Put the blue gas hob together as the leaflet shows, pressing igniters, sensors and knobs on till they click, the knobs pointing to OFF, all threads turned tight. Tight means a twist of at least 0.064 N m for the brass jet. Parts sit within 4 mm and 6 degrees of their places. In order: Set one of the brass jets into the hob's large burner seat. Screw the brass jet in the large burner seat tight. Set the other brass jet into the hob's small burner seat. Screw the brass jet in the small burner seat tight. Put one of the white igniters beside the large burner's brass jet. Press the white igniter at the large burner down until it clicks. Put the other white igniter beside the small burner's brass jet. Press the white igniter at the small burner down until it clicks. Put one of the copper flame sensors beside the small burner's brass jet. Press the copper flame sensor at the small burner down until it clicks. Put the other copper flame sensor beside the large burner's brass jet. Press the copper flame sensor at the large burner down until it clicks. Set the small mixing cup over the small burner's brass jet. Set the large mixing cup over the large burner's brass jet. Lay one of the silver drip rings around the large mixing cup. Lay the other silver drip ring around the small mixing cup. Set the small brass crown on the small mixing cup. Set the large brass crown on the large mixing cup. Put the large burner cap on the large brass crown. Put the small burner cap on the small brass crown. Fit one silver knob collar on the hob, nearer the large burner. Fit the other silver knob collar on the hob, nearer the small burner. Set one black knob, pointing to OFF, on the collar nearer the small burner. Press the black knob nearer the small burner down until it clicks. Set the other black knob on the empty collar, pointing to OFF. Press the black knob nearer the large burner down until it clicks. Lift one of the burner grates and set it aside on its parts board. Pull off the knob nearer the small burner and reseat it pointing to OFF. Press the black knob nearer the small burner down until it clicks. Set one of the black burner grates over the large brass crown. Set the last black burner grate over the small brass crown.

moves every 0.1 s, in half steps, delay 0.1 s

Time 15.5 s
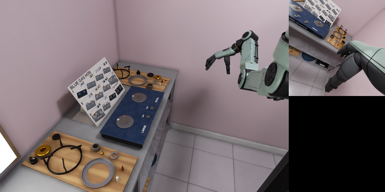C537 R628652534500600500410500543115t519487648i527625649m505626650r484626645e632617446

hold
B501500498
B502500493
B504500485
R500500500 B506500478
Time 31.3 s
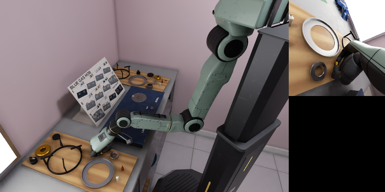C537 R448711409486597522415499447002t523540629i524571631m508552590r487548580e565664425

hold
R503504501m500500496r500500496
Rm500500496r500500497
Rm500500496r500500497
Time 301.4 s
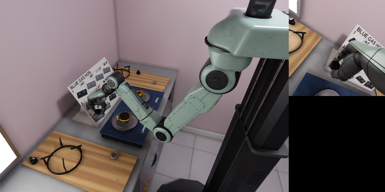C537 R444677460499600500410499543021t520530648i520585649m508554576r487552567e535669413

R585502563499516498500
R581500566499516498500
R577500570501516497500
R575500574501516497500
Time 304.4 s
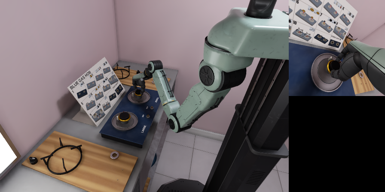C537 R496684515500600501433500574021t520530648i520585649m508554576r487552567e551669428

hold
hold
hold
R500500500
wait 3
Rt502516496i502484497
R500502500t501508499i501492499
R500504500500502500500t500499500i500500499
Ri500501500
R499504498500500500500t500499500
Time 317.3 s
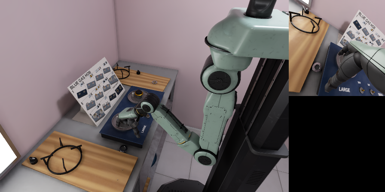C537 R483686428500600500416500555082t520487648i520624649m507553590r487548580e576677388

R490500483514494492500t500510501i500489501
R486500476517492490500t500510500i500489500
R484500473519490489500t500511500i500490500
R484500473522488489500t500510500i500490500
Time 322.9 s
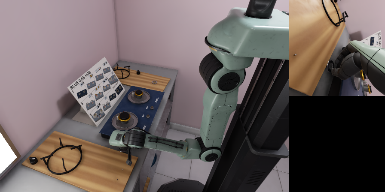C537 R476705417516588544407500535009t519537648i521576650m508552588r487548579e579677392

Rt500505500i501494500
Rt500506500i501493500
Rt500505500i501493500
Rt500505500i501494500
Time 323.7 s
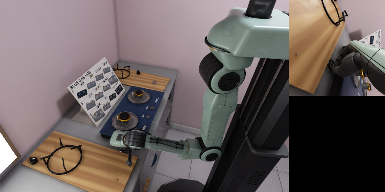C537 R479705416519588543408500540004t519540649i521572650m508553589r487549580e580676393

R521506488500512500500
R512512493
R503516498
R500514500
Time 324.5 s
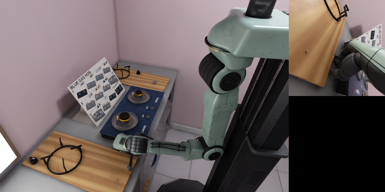C537 R482709414521588542411500545016t519532649i520580650m508553589r487549580e582676394

R481500507500496500500
R464500514500490500500
R457500519500486500500
R455500518500486500500
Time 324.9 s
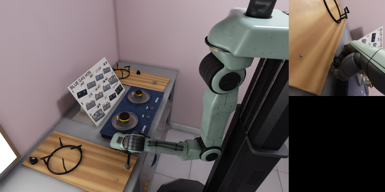C537 R475709417518588543408500539016t519532649i520580650m508553589r487549580e578677392

R455498518500486500500
R455498518500488500500
R452500517501492502500
R448500517
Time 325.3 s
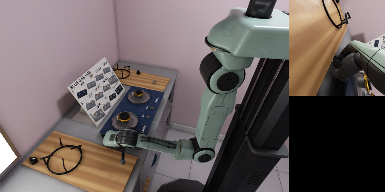C537 R465709421515588545405500531016t519532649i520580650m508553589r487549580e570677391

R446500519
R446500519
R446498519
R446498519
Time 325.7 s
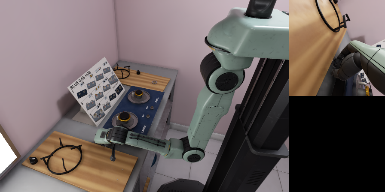C537 R452709425515588545405500531016t519532649i520580650m508553589r487549580e557677392

R446500519
R446500519
R446498519
R447498520
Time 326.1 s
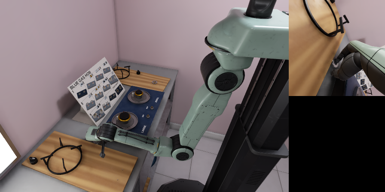C537 R440709429515588545405500531016t519532649i520580650m508553589r487549580e545675393

R452500522
R458500523
R463498524
R467498527
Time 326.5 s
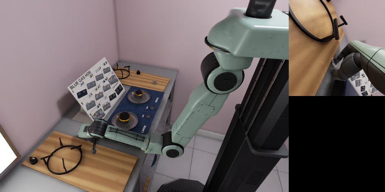C537 R430709435515588545405500531016t519532649i520580650m508553589r487549580e536672395

R469500526
R471500522
R485500514
R496496505
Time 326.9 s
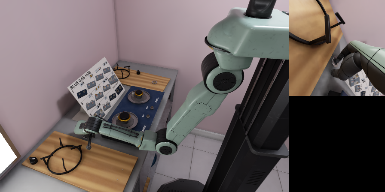C537 R425709439515588545405500531016t519532649i520580650m508553589r487549580e531670396

R502484499
R500472500498500501500
R498470504492496502500
R497474507483494503500
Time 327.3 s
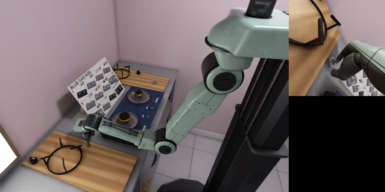C537 R424704440513589543405500530016t519532649i520580650m508553589r487549580e530670397

R496474512475492505500
R495470515472492508500
R493472516470490509500
R490476515468490510500
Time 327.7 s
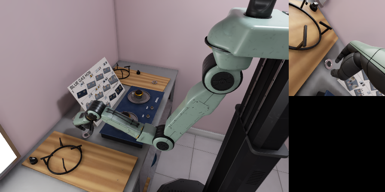C537 R423699441507596527403500524016t519532649i520580650m508553589r487549580e529669401

R493482516467490508500
R493484516472490508500
R494488513478494506500
R497492507486496504500
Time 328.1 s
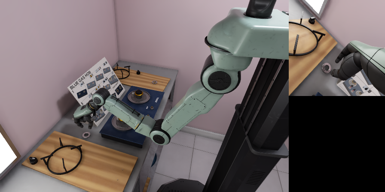C537 R421695444499600504401499516016t519532649i520580650m508553589r487549580e526667409

R497494502492498502500
hold
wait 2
Rt500498500i500503501
Rt500489502i499513503
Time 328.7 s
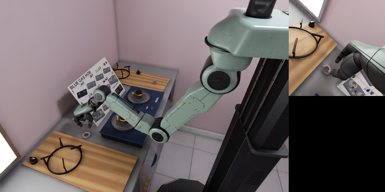C537 R420694444498600500401498516016t519532649i520580650m508553589r487549580e526666410

Rt500474502i499529502
Rt500463499i499537498
Rt500466497i500531496
hold
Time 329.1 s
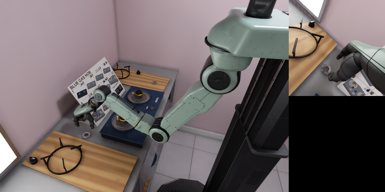C537 R420694444498600500401498516063t519502650i519614651m508553589r487549580e526666410

hold
hold
hold
R503502501t500506502i500498501
R503506501500502500500t500510501i500494501
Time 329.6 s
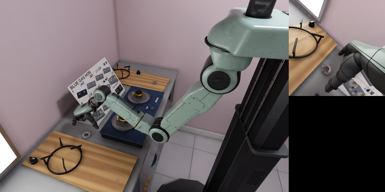C537 R420694444498600500401498516082t519487647i519624649m508553589r487549580e526666410

R500506500500504500500t500512501i500491501
R499506498500504500500t500512500i500490501
R500508500500504500500t500510500i500490500
R500510500500506500500t500510500i500490500
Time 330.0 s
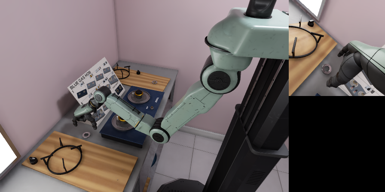C537 R421696444498600500402498518065t519500649i520614650m508553589r487549580e526667410

R500510500500506500500t500509498i500490499
R500512500500506500500t501510491i500490493
R500512500500508500500t502511485i501489487
R502512499500508500500t500504493i500495492
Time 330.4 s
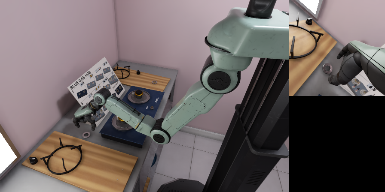C537 R421698444498600500403498522045t520513647i520600648m508553589r487549580e527667409

R502512499502506499500t500501495i501497492
R502510499500506500500t499503493i501496492
R500508500t498502496i500498496
R500508500500504500500t500501497i500500499
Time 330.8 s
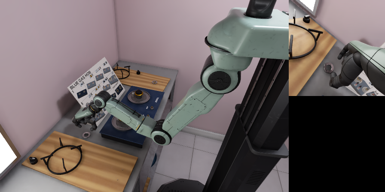C537 R421701444499600500404499528033t520520633i521591634m508553589r487549580e528668408

R500506500t501499501
R500506500500502500500
R500504500500502500500
hold
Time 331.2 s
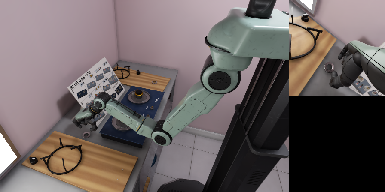C537 R421702444499600500405499530034t521520633i521592634m508553589r487549580e529668408

R500500500501502502500
hold
hold
hold
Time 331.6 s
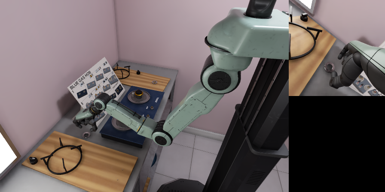C537 R421703444498600500405498531034t521520634i521592634m508553589r487549580e529668407

R500516496
R497532490501500497500
R496538489
R497536490
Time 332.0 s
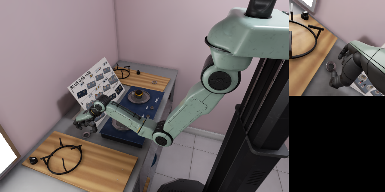C537 R420707443499600501405499531034t521520634i521592634m508553589r487549580e529669406

R498534492
R499526494
R501514497
hold
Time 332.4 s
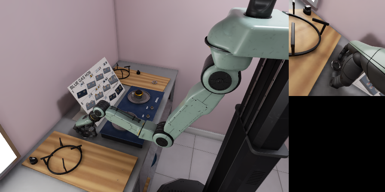C537 R420713441499600501405499531034t521520633i521592634m508553589r487549580e530669406

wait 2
R500502500
R500500500t501502497i501498497
Rt501505496i501495496
Rt501505496
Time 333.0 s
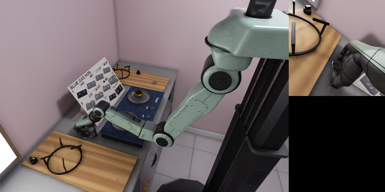C537 R420713441499600501405499531033t521520633i521592634m508553589r487549580e530669406

Ri501496499
Rt501502499i501496500
Ri501495500
Rt500502500i500495500
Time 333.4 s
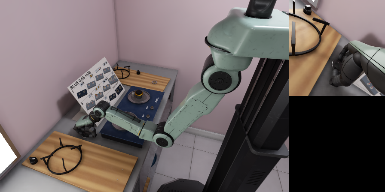C537 R420713441499600501405499531024t522526629i523585631m508553589r487549580e530669406

Rt500505500i500495500
Rt500502499i500499499
Rt501504499i501496498m500500498r500500498
Rt500506498i501494497m500500496r500500496
Rt500506498i501493497
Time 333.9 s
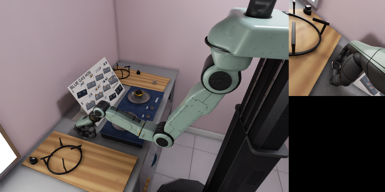C537 R420713441499600501405499531023t523526629i523584631m508553588r487549579e530669406

Rt500507498i501492497m500500496r500500496
Rm500500496r500500497
Rr500500497
Rm500500496r500501497
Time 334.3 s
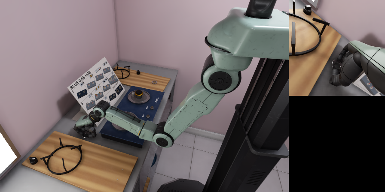C537 R420713441499600501405499531023t522527629i522584631m508553584r487549574e530669406

hold
Rm501500496r500501497
R500498500
R500492500m500500497r500501497
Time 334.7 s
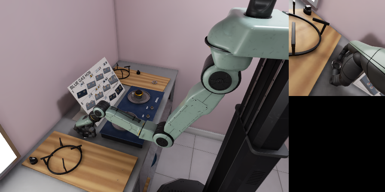C537 R420713441499600501405499531023t523527629i522584631m508553579r487550570e530669406

R500486500
R500484500m500501498r500501498
R500484500
R500486500
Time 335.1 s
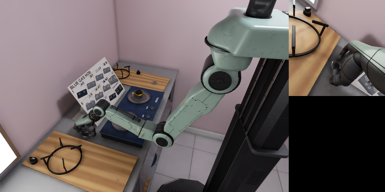C537 R420710441499600501405499531023t523527629i522584631m508553576r487551568e530669406

R500492500
hold
hold
R500474500
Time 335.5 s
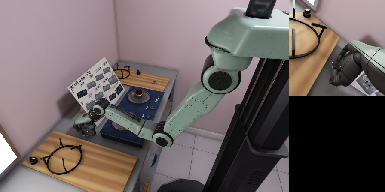C537 R420709441499600501405499531023t523527629i522584631m508554576r487551567e529669406

R500446500
R499420498
R502404499
R515402505
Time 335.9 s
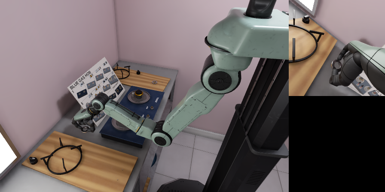C537 R420698441499600501405499531023t523527629i522584631m508554576r487551567e527668407

R535412512
R562438519499498498500
R587470525498498497500
R599490529
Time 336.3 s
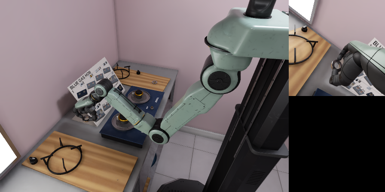C537 R430679444499600501405499530023t523527629i522584631m508554576r487551567e529668409

R602498530
R602502530
R602502530500502496500
R602502530500504496500
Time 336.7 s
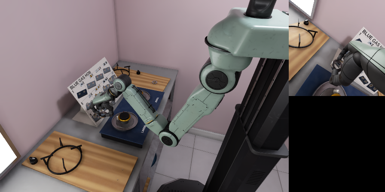C537 R453678451499600500405499531023t523527629i522584631m508554576r487551567e543673408

R602502530499504498500
R604502529499506498500
R604500529501508497500
R601500528501508497500
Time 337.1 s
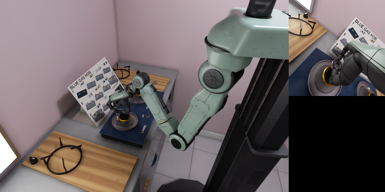C537 R475678457499600500406499534023t523527629i522584631m508554576r487551567e555676404

R601502528501510497500
R604502529501512497500
R601506528499512498500
R587526525500512500500
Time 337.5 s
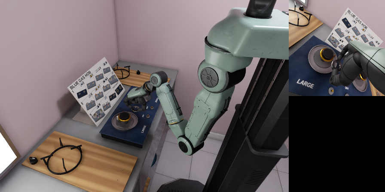C537 R495678462499600501409499541023t523527629i522584631m508554576r487551567e562677400

R571546521502510499500
R542552512
R514546503501502497500
R503526501
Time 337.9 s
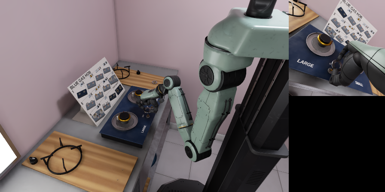C537 R510686467499600501411499546023t523527629i522584631m508554576r487551567e568677391

R500508500
hold
hold
R503516501498500501500
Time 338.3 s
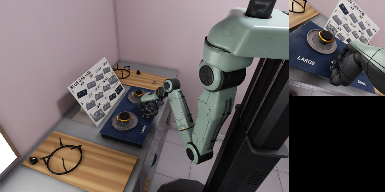C537 R510689467500600501412499547023t523527629i522584631m508554576r487551567e568677389

R504532500497500502500
R502534499t499507497r500501500
R500526500
R500522500
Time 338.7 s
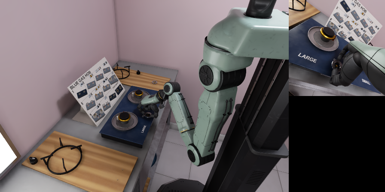C537 R511695467499600499412499547023t522527629i522584631m508554576r487552567e569677387

R500518500
R500510500
hold
hold
Rt500503499i501496499
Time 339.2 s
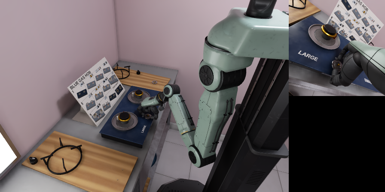C537 R511698467499600500412499547023t522527629i522584631m508554576r487552567e570677385

R500502500500502500500t501500500i500499500
Rt500499500i500501500
hold
Rt500498500i500502500
R500496500t500498500i500502500
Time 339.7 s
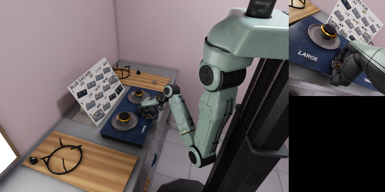C537 R511698467499600500412499548024t522526629i522585631m508554576r487552567e570677384

R500474500t499497500i499503500
R500456507t500499500m500499506r500498505
R505464532500512500500t499497503i499504502m500498509r500499506
R510480559497526499500t499497504i499505504m500498509r500499506
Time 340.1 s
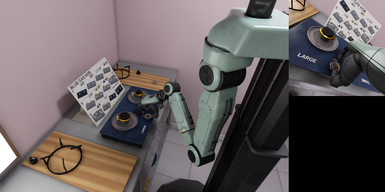C537 R511693467499600500412499548028t522523629i522588631m508553577r487551568e569677387

R512494574497532499500m499500507r500499506
R512498582500534500500m499501505r500499505
R513500581502536499500r500498505
R513500581501536497500m500500502
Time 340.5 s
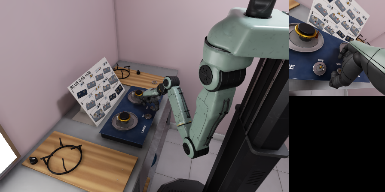C537 R514691485498600499427500569033t521520633i521593635m508552588r487549577e565677400

R513500588501532497500
R514500597502528499500
R517500602502524499500
R517500602503522498500
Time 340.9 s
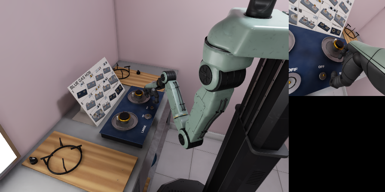C537 R517691505499600498445501584033t521520633i521593635m508552589r487548579e560674414

R517500602504522500500
R515500603503520501500
R516500605502516499500
R516500605502512499500
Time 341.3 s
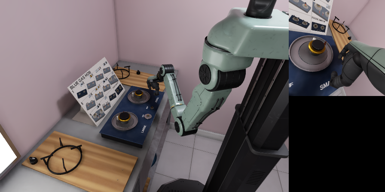C537 R520691525499600498458501591033t521520633i521593635m508552589r487548579e558671426

R517500602503510498500
R517498602504512500500
R515498603503512501500
R517500602504512500500
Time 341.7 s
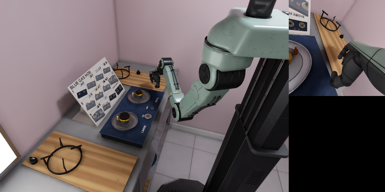C537 R524691551500600498468501595033t521520633i521593635m508552589r487548579e556659448

R516500600504512500500
R515502596504510500500
R514510585504510500500
R512524570504508500500
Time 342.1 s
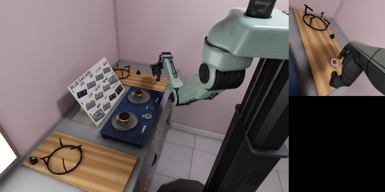C537 R528692573500600499476501597033t521520633i521593635m508552589r487548579e555646463

R508532551504506500500
R504538526
R500534507
R498518501
